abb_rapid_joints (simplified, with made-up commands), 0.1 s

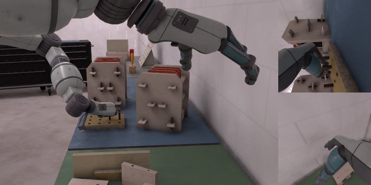R joints 117 61 -105 85 67 -40 97, 905 -433 456, 48 51 -72, 73 -69 0, 119, tips 21 -14 152, 34 129 154, 9 130 155. L joints 81 51 -112 105 -1 -97 63, 645 422 57, 9 86 -50, -99 2 -15, 0, tips 22 -45 152, 25 -69 155, 9 -53 89. Torso joints 541. Base. Camera 704 -1005 565, 7 96 -26, 100 -7 -1
T_ROB_R: MoveAbsJ [117.4,61.1,-105.0,84.7,66.5,-39.7,96.6], v10, fine, tool0;
T_ROB_R: g_MoveTo 119.0;
T_ROB_R: Set_thumb [21.2,-13.8,151.8];
T_ROB_R: Set_index [33.6,129.0,154.0];
T_ROB_R: Set_middle [9.0,130.0,154.6];
T_ROB_L: MoveAbsJ [80.9,50.9,-111.9,105.1,-1.4,-96.8,63.4], v10, fine, tool0;
T_ROB_L: g_MoveTo 0.0;
T_ROB_L: Set_thumb [21.5,-44.5,152.5];
T_ROB_L: Set_index [24.8,-68.8,155.0];
T_ROB_L: Set_middle [8.7,-53.3,89.1];
Set_torso [541.4];
Set_base [0.0,0.0,0.0];

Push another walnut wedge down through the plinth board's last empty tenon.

T_ROB_R: Set_thumb [21.2,-13.7,152.1];
T_ROB_R: Set_index [33.6,129.6,154.0];
T_ROB_R: Set_middle [8.9,130.2,154.6];
T_ROB_L: g_MoveTo 0.6;
T_ROB_L: Set_thumb [23.1,-54.5,149.3];
T_ROB_L: Set_index [26.5,-58.2,151.5];
T_ROB_L: Set_middle [8.7,-53.4,85.0];
Set_base [0.1,0.1,0.0];
